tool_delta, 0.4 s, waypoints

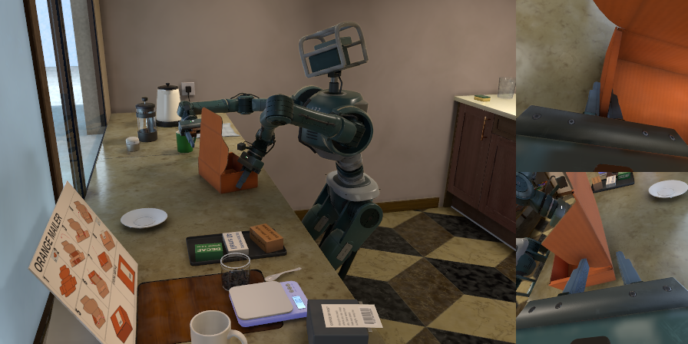R -240 558 1871, 38 50 -78, -91 3 -42, 49. L -75 665 1682, -50 83 -25, -46 0 89, 9. Base. Camera 692, 0 34 94, 100 0 0

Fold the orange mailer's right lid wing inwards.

R523508541505502495477 L492497514503506499491
